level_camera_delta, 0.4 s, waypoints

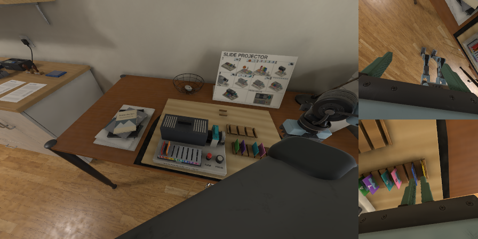R 421 420 248, 1 100 -1, 98 -1 -20, 12. L -396 120 60, 0 100 0, 91 0 41, 110. Base. Head -24 47. Camera 521, 0 73 68, 100 0 0

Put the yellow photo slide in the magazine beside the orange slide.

R517535498500500499500 L500500500500500500500 B500500500
